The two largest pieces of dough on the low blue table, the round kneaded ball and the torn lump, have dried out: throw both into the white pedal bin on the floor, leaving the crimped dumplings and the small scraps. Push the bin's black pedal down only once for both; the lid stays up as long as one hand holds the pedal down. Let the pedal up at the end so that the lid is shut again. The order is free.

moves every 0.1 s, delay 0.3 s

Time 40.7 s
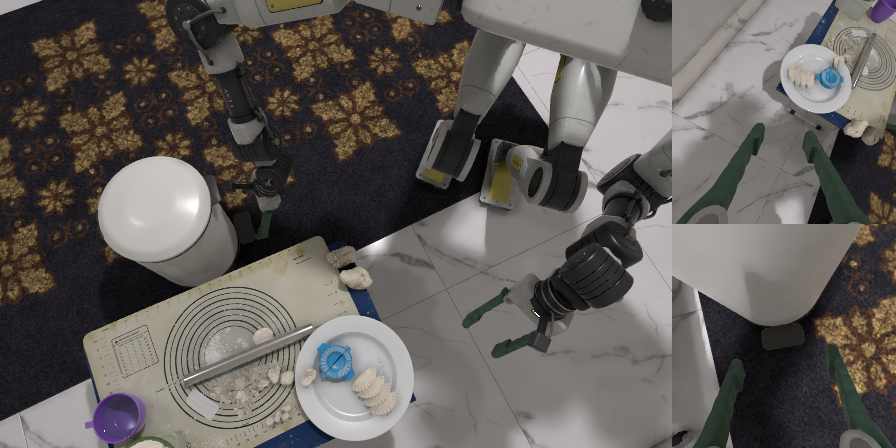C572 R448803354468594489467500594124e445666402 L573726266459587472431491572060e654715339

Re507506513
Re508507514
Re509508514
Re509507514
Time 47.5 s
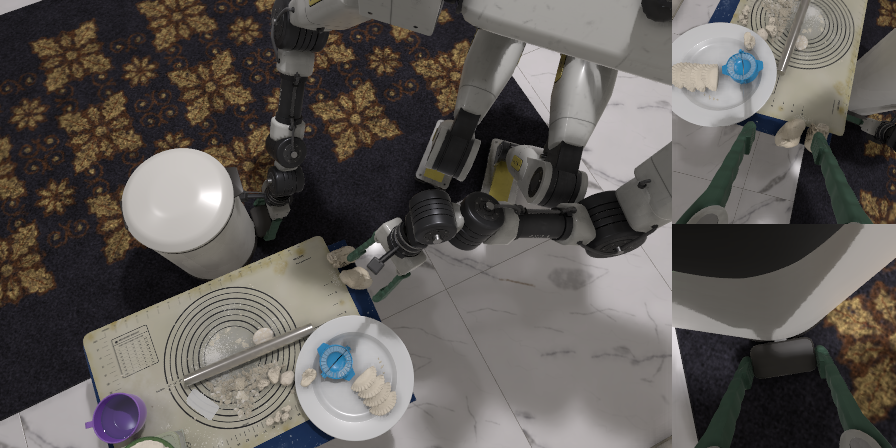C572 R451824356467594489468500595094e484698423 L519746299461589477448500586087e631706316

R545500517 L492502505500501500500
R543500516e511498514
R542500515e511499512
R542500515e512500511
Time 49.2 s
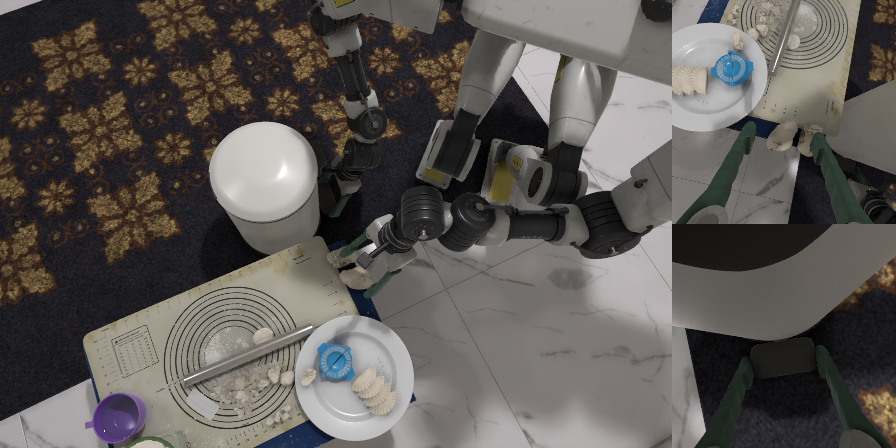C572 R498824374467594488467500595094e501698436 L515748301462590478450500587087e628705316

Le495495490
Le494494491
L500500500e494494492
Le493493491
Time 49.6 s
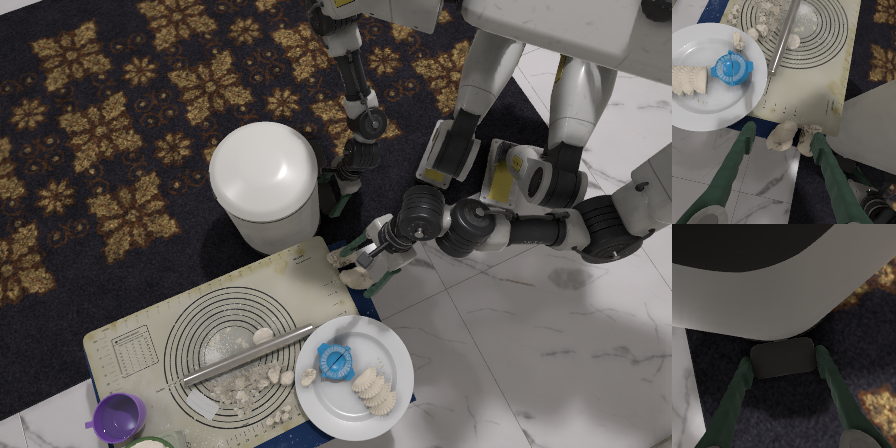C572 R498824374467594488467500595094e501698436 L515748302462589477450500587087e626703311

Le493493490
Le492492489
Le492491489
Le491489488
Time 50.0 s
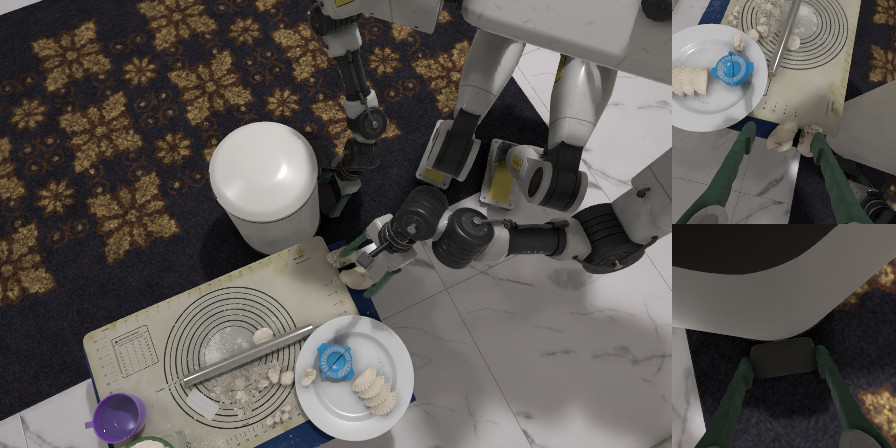C572 R498824374467594488467500595094e501698436 L515748302461589477450500587087e624700306

Le490488486
Le490487485
Le490485483
Le489482482
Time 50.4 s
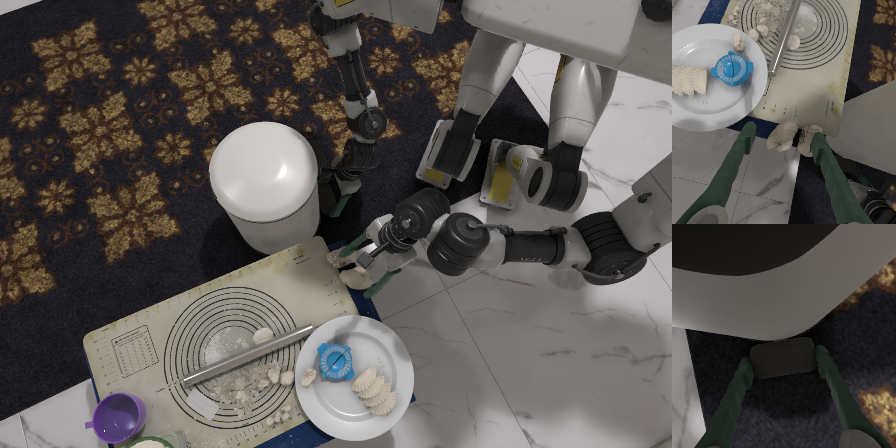C572 R498824374467594488467500595094e501698436 L515748302461589477450500587087e621695300

Le488480482
L499500500e489479481
Le489477481
Le488475481
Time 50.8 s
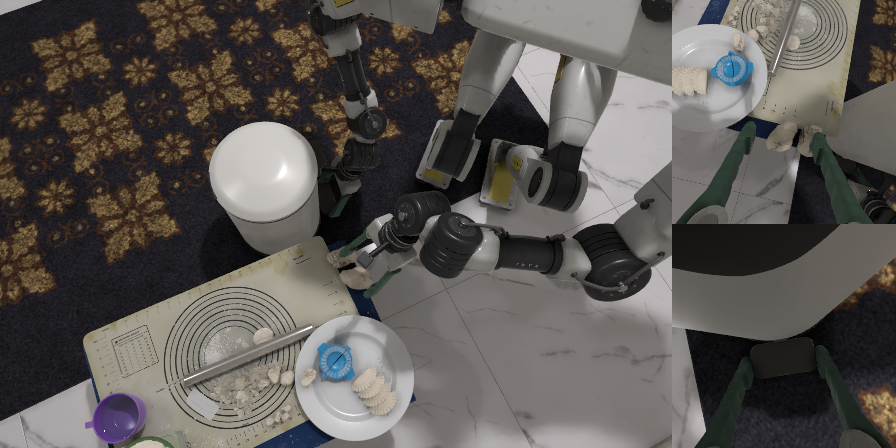C572 R498824374467594488467500595094e501698436 L515748302461589477450500587087e617690294

Le489477484
L501500500
hold
hold
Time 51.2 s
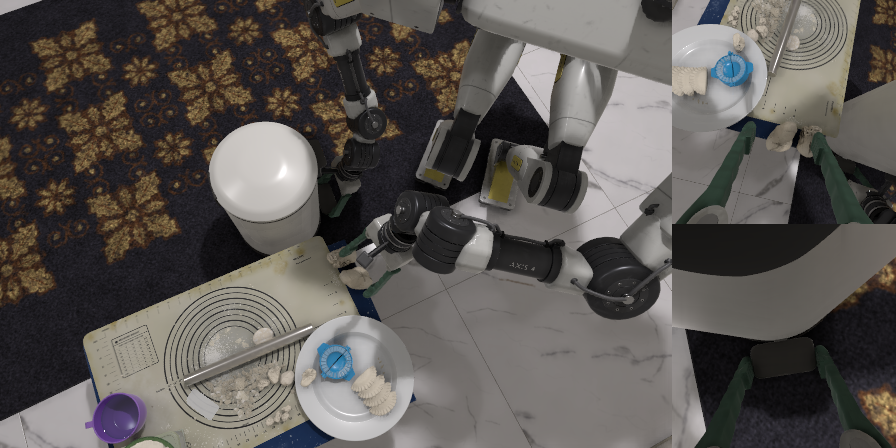C572 R498824374467594488467500595094e501698436 L515748302461589477450500587087e613680285

hold
R504500501500500499514
hold
hold
R500500500
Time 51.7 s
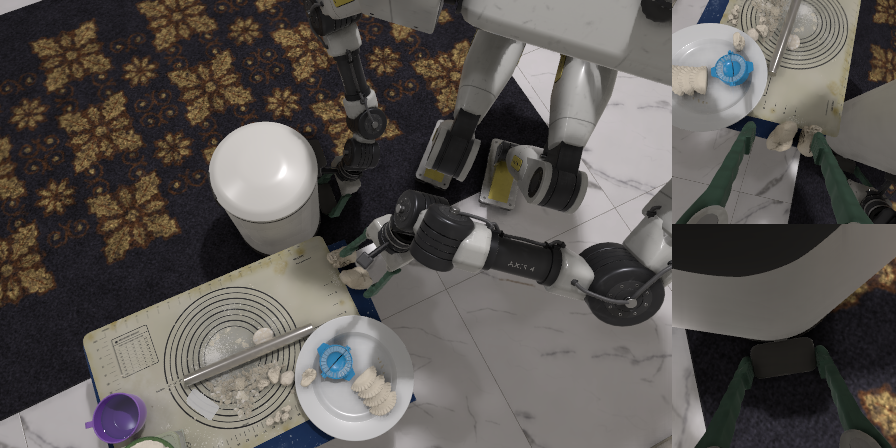C572 R498824374467594488467500595094e501698436 L515748302462590478450500587087e611677284

hold
hold
R500495500
R500483500
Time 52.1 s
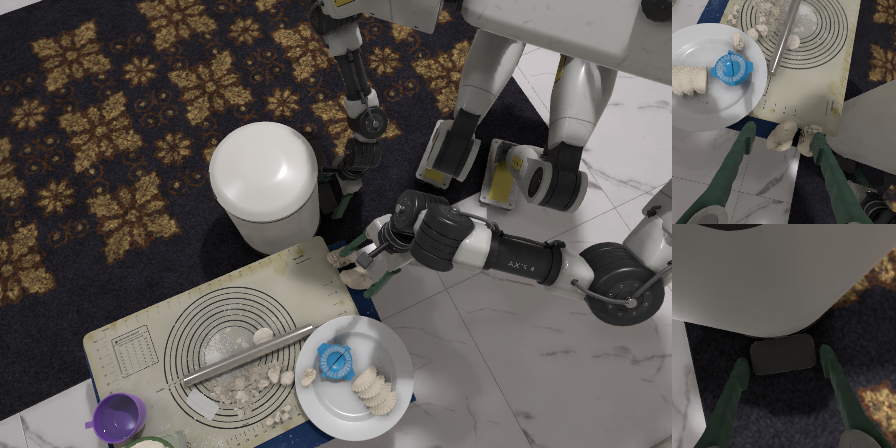C572 R500824374468594488467501594108e501698437 L515748302462590478450500587087e611677284

R501477500
R500486501
hold
hold
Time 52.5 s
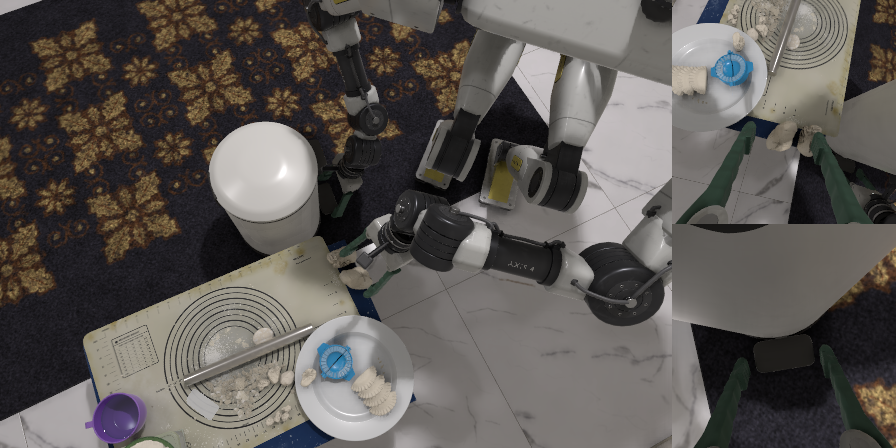C572 R500819374468594488467501595108e500697438 L515748302462590478450500587087e611677284

R500500500501500500460
R501500500501500500460
R500500500500500500460
R500500500
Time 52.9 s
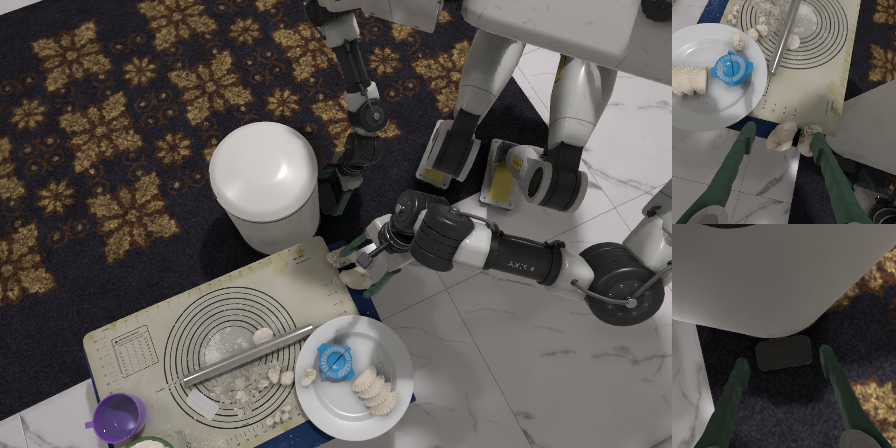C572 R500817374468594489467500595108e499695440 L515748302462590478450500587087e611677284

R500500500500500500460
R500500500500500500470
hold
hold
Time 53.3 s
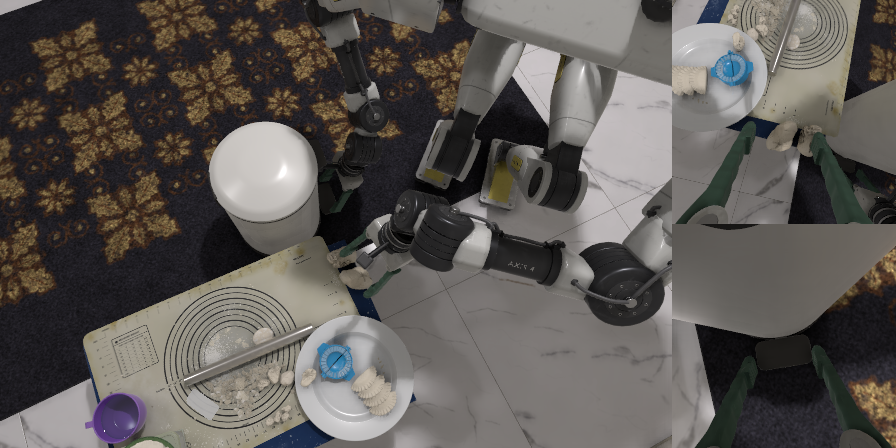C572 R500817374468594489467500595072e499695440 L515748302462590478450500587087e611677284

hold
hold
R500502500 L500502499500502500492
R500506500 L499509498501508498500
R500510499e501504494 L499514498502513496482
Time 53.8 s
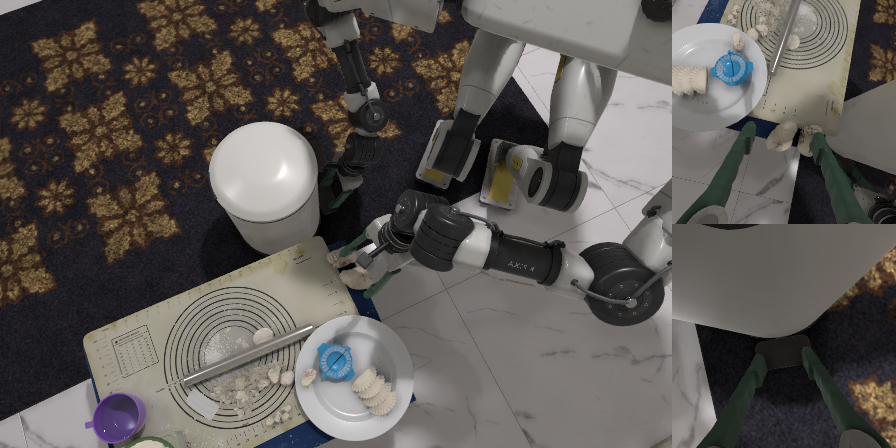C572 R500817374468594489467500595056e499695440 L515748302462590478450500587087e611677284

R500514499 L500516497502515496500
R499517500 L500513497501513497500e500492492
R499521500 L500508498501507498500
R498522500
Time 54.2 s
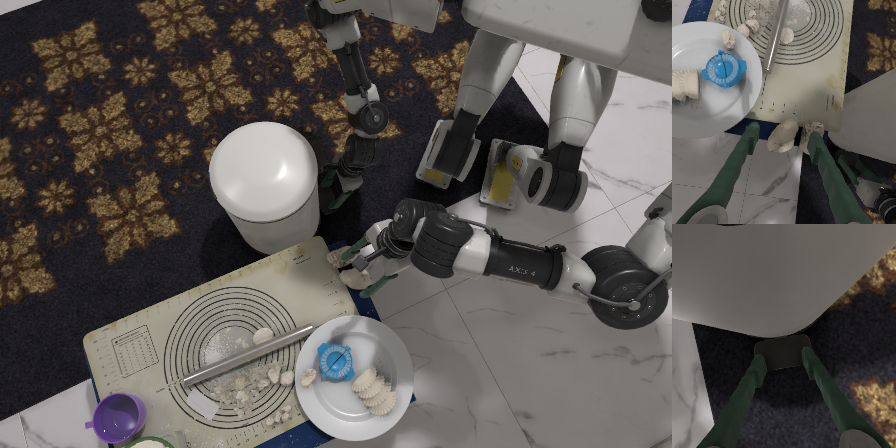C572 R500820374468594489467500595056e500697438 L515752301463592485463500593068e612675281

R498519499 L500500501
R498515499
R499509500
hold
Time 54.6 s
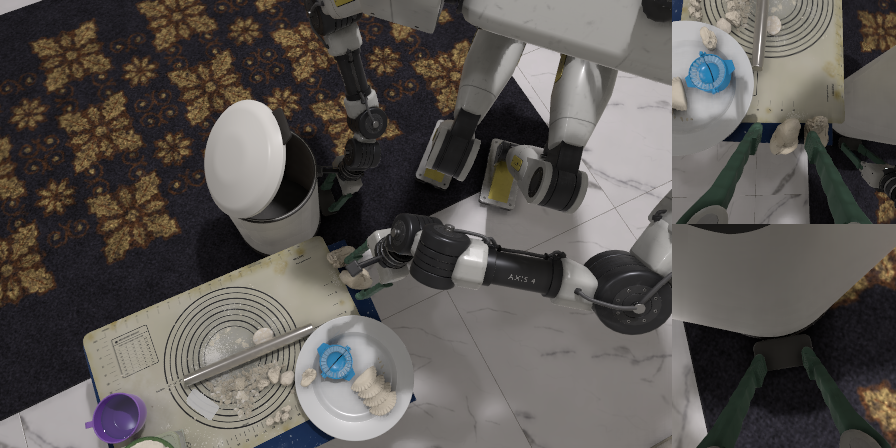C572 R500825374468594489467500595056e502699436 L515755300464593489471500596068e611673280

hold
hold
hold
L499502500
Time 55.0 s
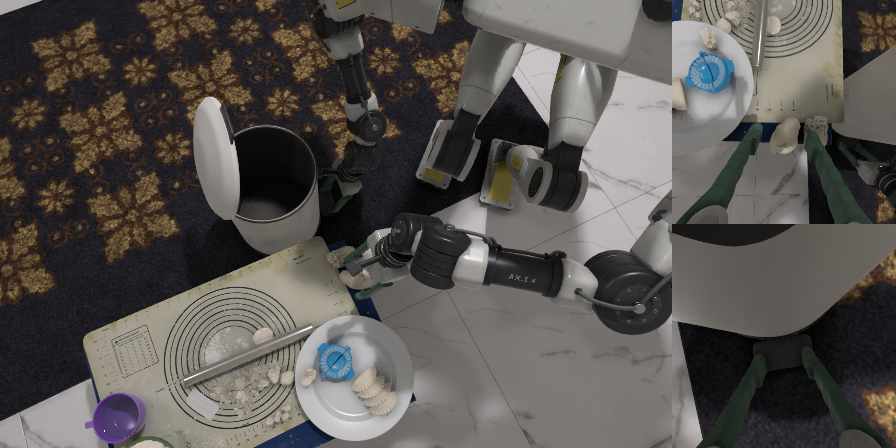C572 R500827374468594489467500595056e503699435 L515754300464593489471500596068e611673280

hold
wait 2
L500515500500499500495
L500529499500498500500
L501531499
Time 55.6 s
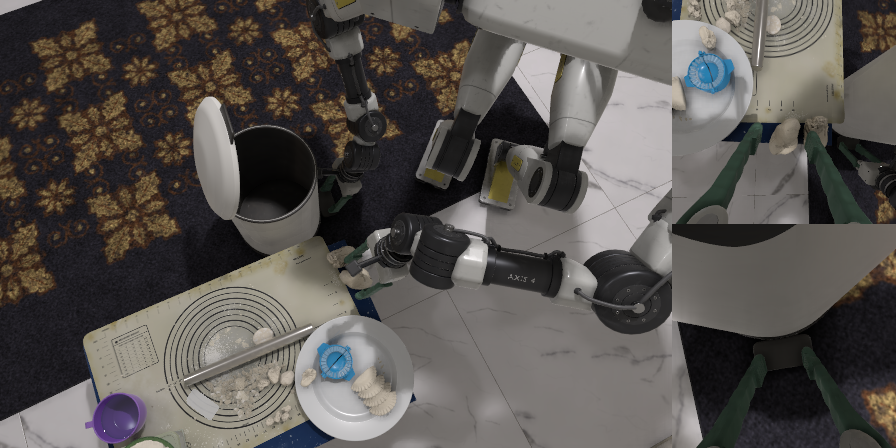C572 R500827374468594489467500595056e503699435 L515755301464593489471500596068e611673280

L500525500
L500515500
hold
hold
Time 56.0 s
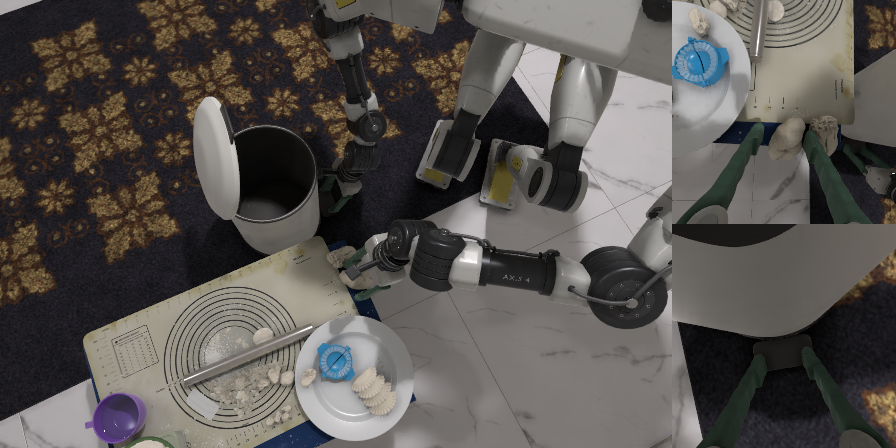C572 R500827374468594489467500595056e503699435 L515765300464593488469500595062e612677283

L500502500500500500460
hold
hold
hold
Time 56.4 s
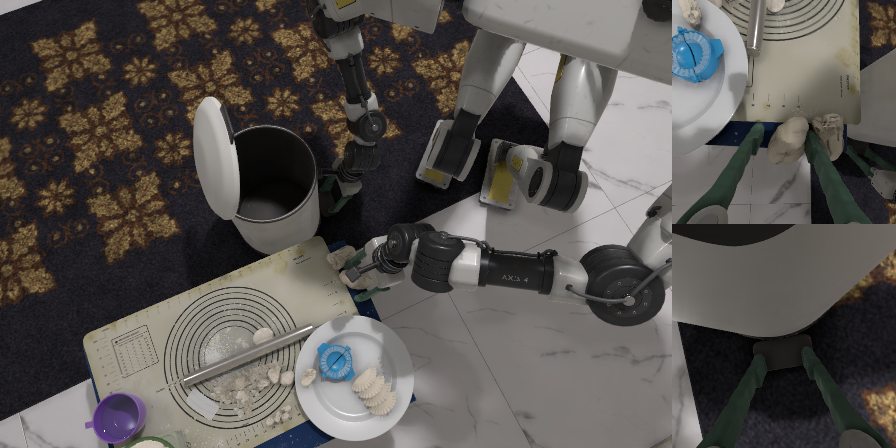C572 R500827374468594489467500595056e503699435 L515767300464592489469500595062e613678283

hold
hold
L500498500
L500487501e499494495
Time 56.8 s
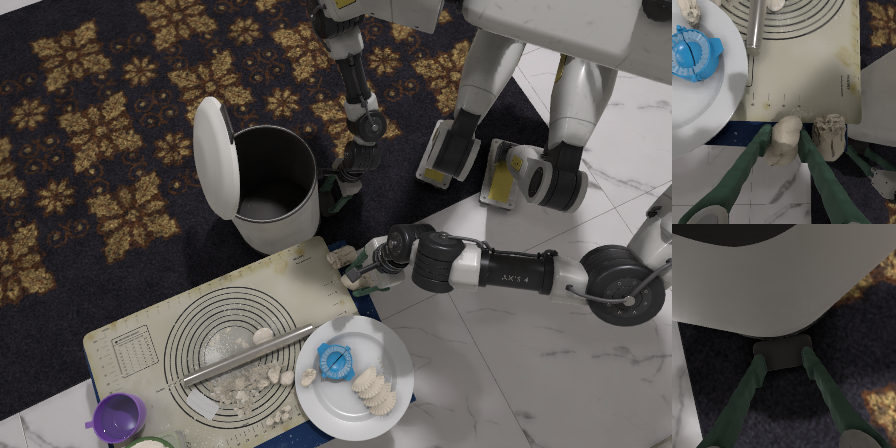C572 R500827374468594489467500595056e503699435 L515768300464592489469500595026e613678283

L500474500500501501497e502491490
L502466501500504506500e516493480
L505465502500507511500e530496473
L503468505500508514500e535498473
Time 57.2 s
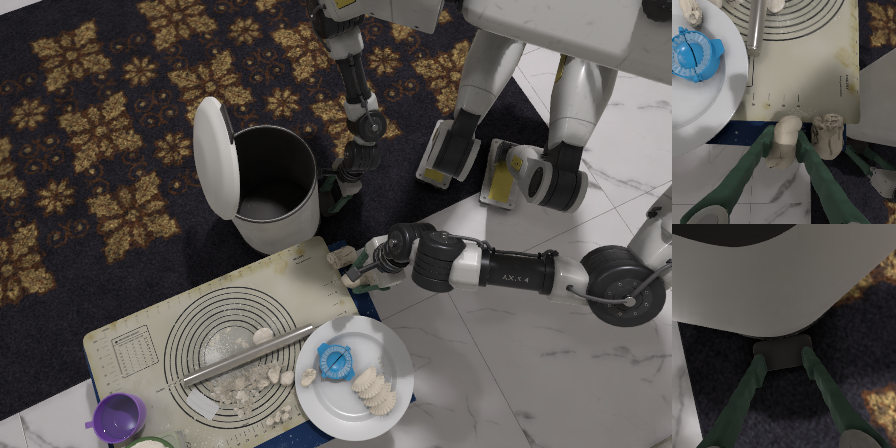C572 R500827374468594489467500595056e503699435 L515764301463592489470500595024e613676281

R499507500 L499472509500509515494e533498478
L494476514500509515500e526498484
L488478518499508516500
L482480522499508516500
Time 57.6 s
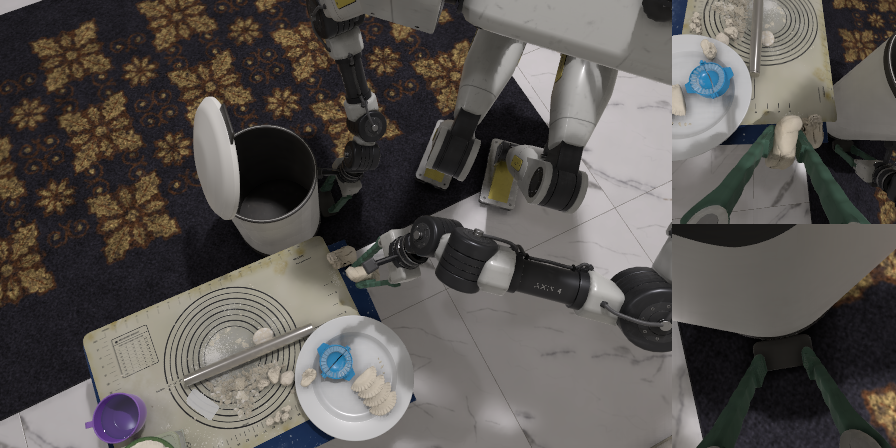C572 R500827374468594489467500595056e503699435 L516749302447585493480496598022e626675270

L479482524500508516500
L477483527499509516496
L476483527499508516509e496504505
L475482528499508516500e492505508
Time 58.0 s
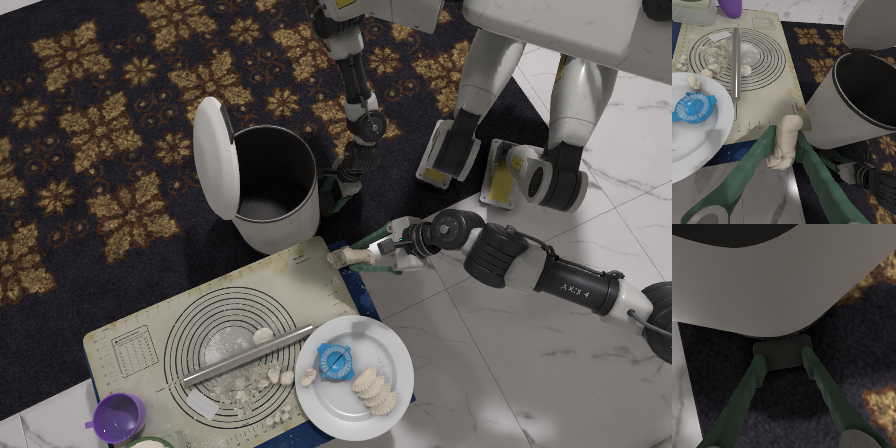C572 R500827374468594489467500595056e503699435 L512741309431572498492494599020e631675268

L476484526499508515500
L485491517499505510500e500514513
L494497506e508519514
Le513521514
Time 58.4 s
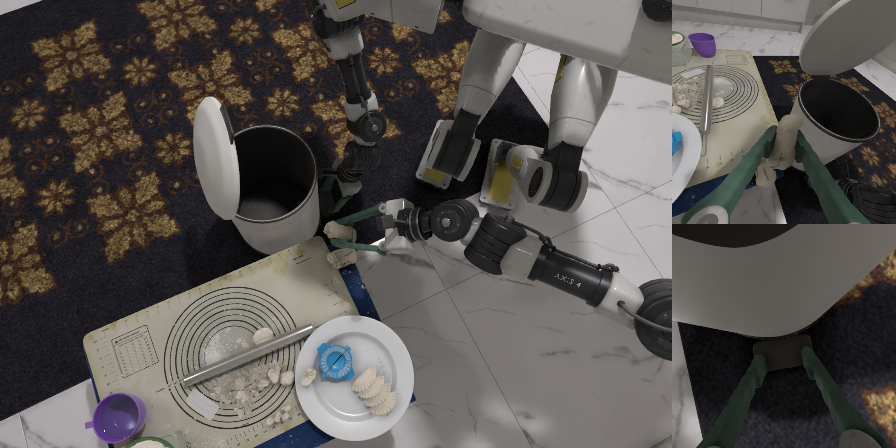C572 R500827374468594489467500595056e503699435 L500732323415552508507496600021e629678272

L500501500e513521515
Le512520516
Le511519517
Le510518518
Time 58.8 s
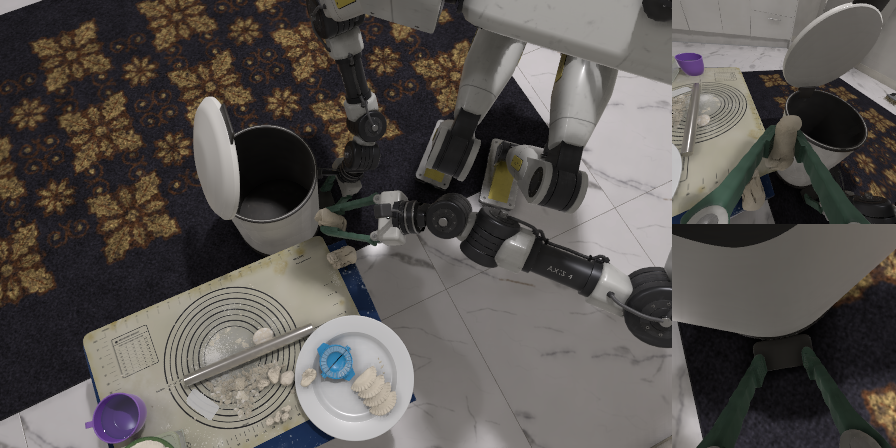C572 R500827374468594489467500595056e503699435 L498730325412547511510497599021e633687278

L498500502500500501494e507517519
L487494515500503506500e497512518
L475488528500507512500
L469488534500508513500
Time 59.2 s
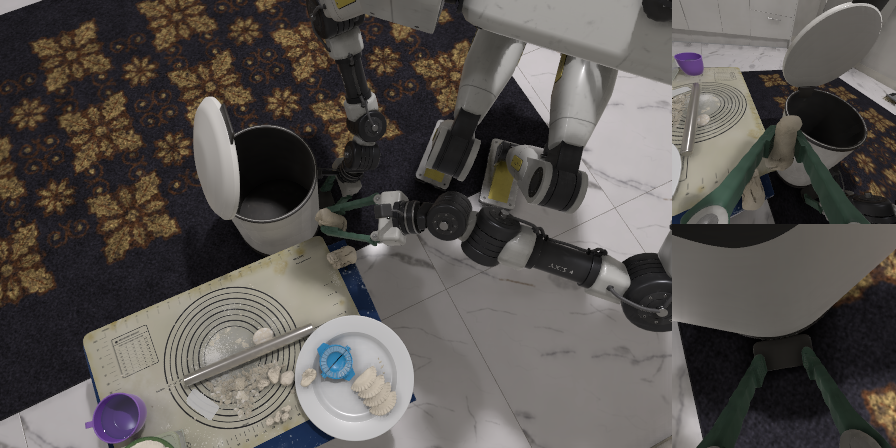C572 R500827374468594489467500595056e503699435 L498730326412546511510497599020e637694286

L469490535500507511500
L470493535500506509500e472498520
L471496534501506507500
L470498532501506505496
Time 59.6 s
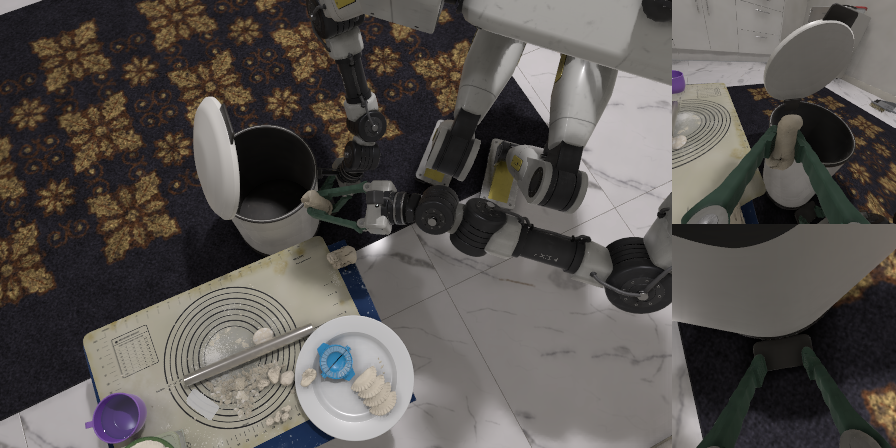C572 R500827374468594489467500595056e503699435 L487726337407532519520499598017e629696294

L472500531501505504509
L477500525501504503500
L484500518501503501500e480491510
L492500509e487492501
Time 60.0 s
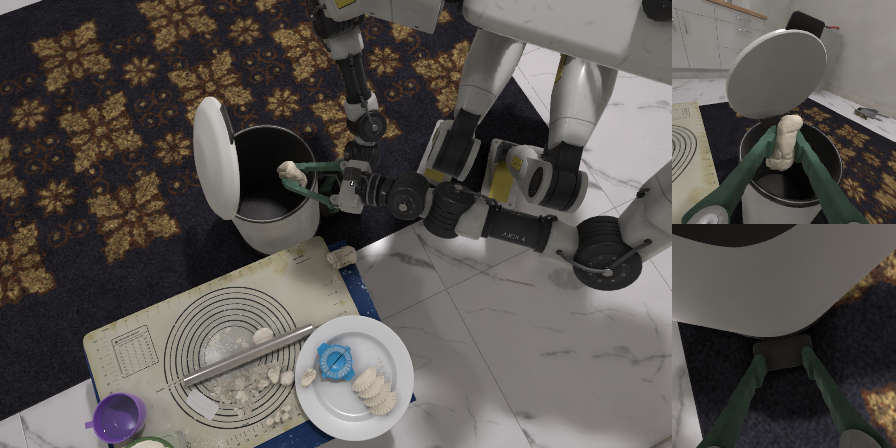C572 R500827374468594489467500595056e503699435 L474724352407522528529501596015e616695305

L497501503
L500501500500500500500
hold
hold
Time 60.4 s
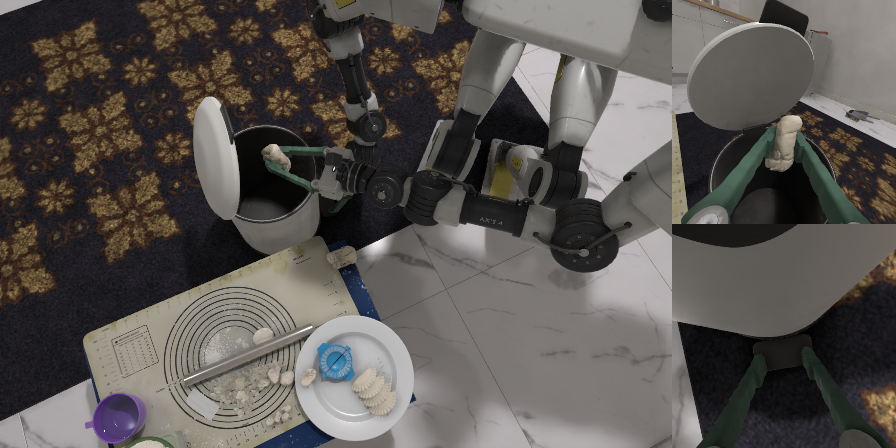C572 R500827374468594489467500595056e503699435 L468724359407520532532500595017e610692307

L499500500
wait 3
L500501500500500500540
L500501500500500500540
L500501500500500500540
L500501500500500500540
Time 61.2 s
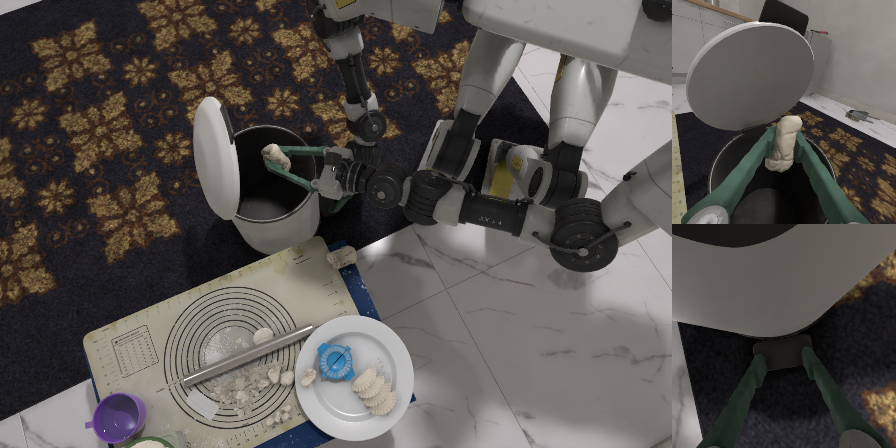C572 R500827374468594489467500595056e503699435 L468724359407520532532500595017e610692307

L500501500500500499534
hold
L499500500500500500500
hold
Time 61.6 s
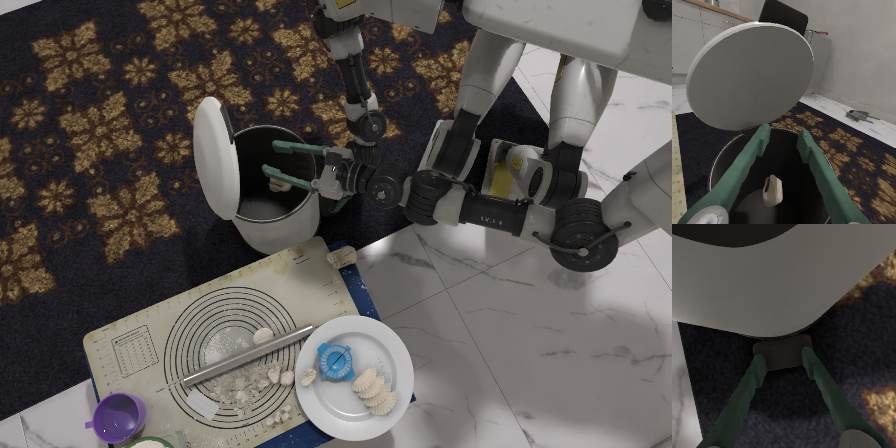C572 R500827374468594489467500595056e503699435 L468724359407520532532500595050e610692308

hold
hold
L504501494500499499500
L512502485499498498500
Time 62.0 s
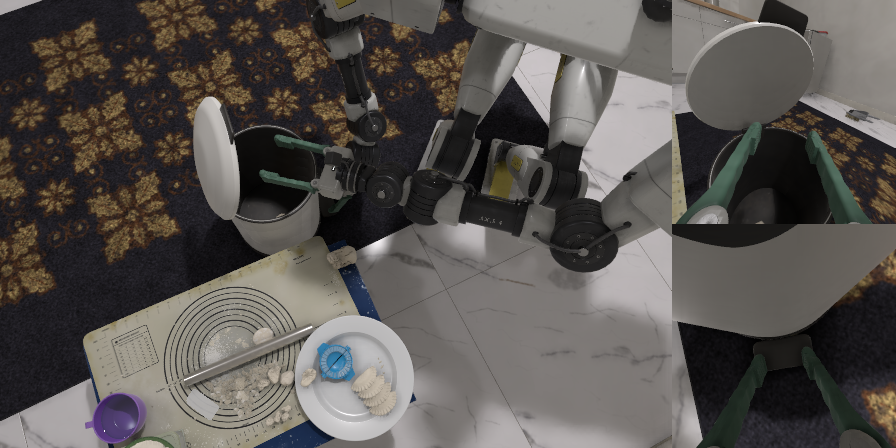C572 R500827374468594489467500595056e503699435 L468724359407520532532500595070e610692307

L521502475499496497500
L528501468499495496500
L532503464499494495500e533504472
L532507464500492492500e531503475
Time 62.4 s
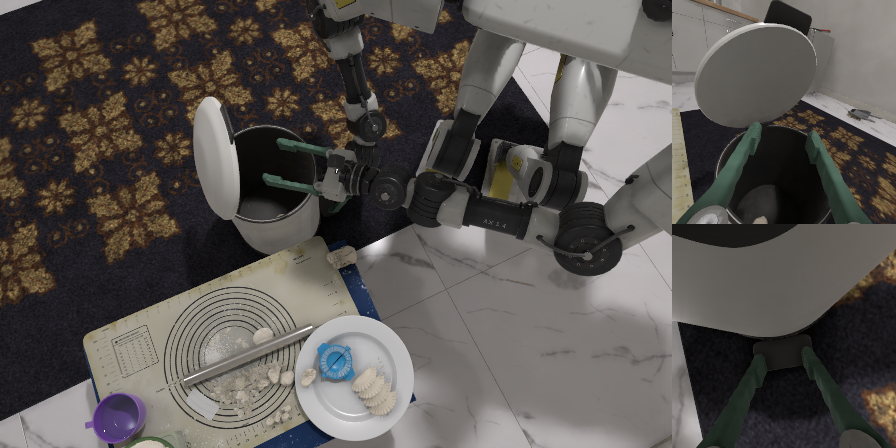C572 R500827374468594489467500595056e503699435 L471724356407522530531501595070e613693305

L529510467500491490500e526503482
L524513472500490488500e519502489
L520516477501490487497e511501494
L516517481501490486500
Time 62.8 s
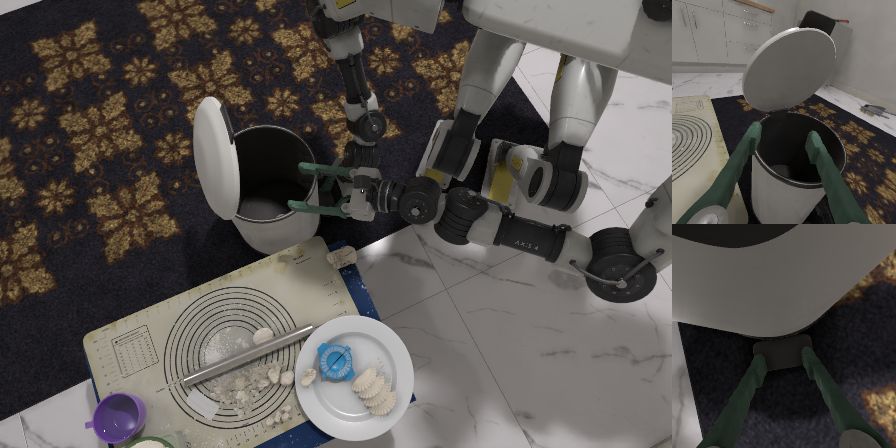C572 R500827374468594489467500595056e503699435 L486726339407532519519499598070e629696292

L514517484501490486500
L512517487502490486500
L511518488502490486500
L511518489501491486500
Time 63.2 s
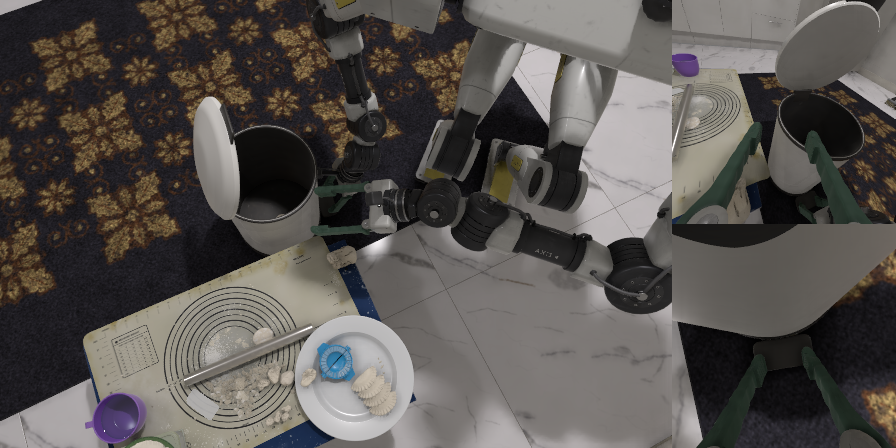C572 R500827374468594489467500595056e503699435 L494731330412547507506496600067e633696290

L511518488501491486500
L511517488501490485500e489503515
L511517489501490485497
L511517489501490486500
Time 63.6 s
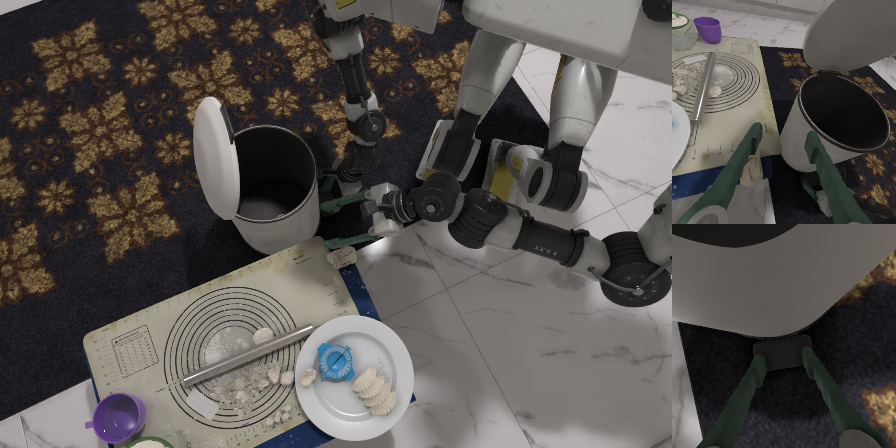C572 R500827374468594489467500595056e503699435 L500740324425566495489494599067e631698295

L509514492501492489500e489503516
L504507496501496494500e491497503
Le493493493
L500501499500500499500e494493492
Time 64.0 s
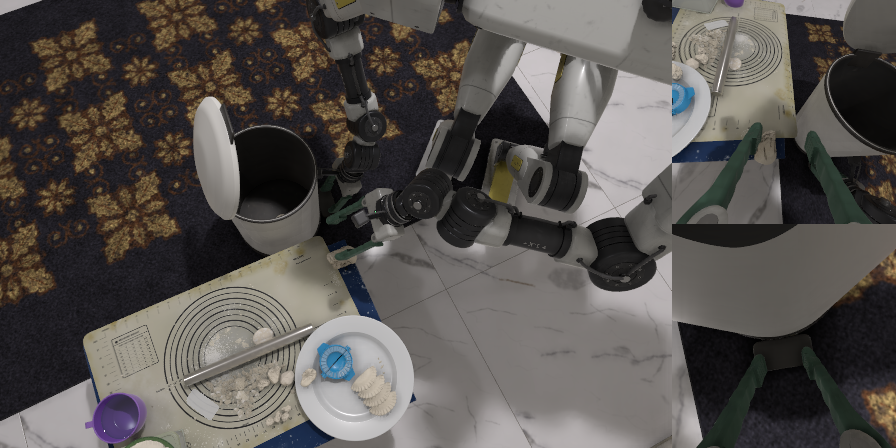C572 R500827374468594489467500595056e503699435 L505747319441580487473496596065e626700303

L503507496500497495500e492498504
L508513491501493489500e488502518
L509513492502492489500
L507510494501494492500
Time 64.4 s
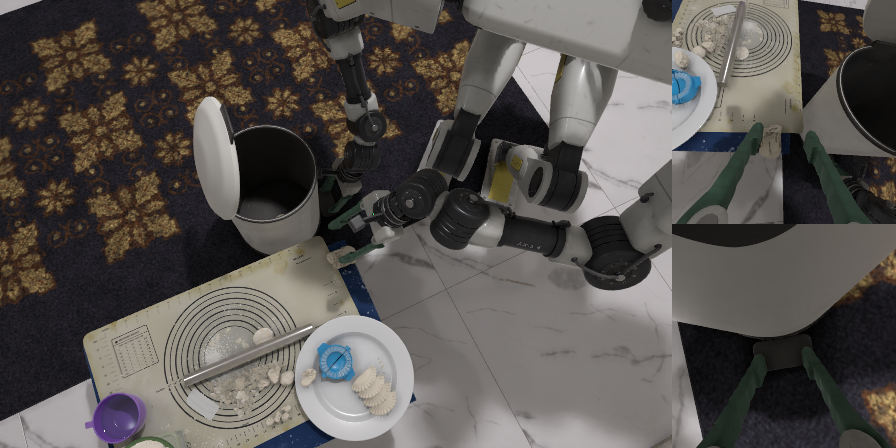C572 R500827374468594489467500595056e503699435 L506748319444582486471497596064e624697300

L504506497500497495500
hold
hold
hold
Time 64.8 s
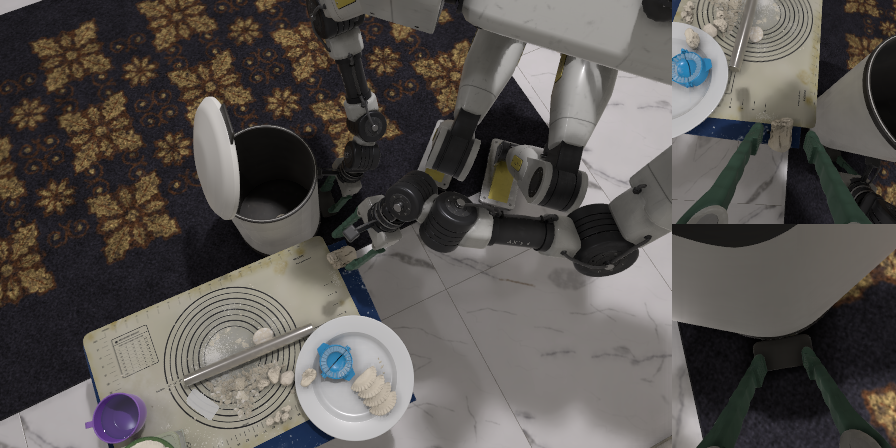C572 R500827374468594489467500595056e503699435 L509753315458589483461500592064e620698308

L496517498
L493533497
L494535498
L497528499
